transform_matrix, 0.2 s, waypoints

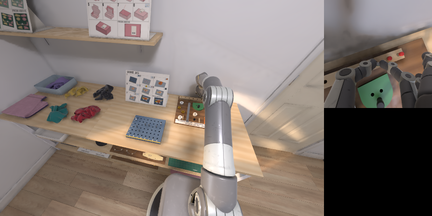R 891 -40 78, 41 -25 -88, -39 -92 8, 4, tips 0 -15 175, 30 110 168, 0 13 177, -30 112 168. Base. Camera 19 174 758, 67 15 -72, 21 -98 0
matrix: 0.826 -0.391 0.405 0.891 -0.311 -0.917 -0.251 -0.040 0.470 0.081 -0.879 0.078; gripper: 0.004; thumb: 0.000 -0.015 0.175; index: 0.030 0.110 0.168; middle: 0.000 0.013 0.177; ring: -0.030 0.112 0.168
base: 0.000 0.000 0.000

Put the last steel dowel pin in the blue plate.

matrix: 0.850 -0.310 0.426 0.871 -0.237 -0.947 -0.215 -0.023 0.470 0.082 -0.879 0.105; gripper: 0.000; thumb: 0.000 -0.007 0.172; index: 0.030 0.102 0.173; middle: 0.000 0.000 0.171; ring: -0.030 0.105 0.171
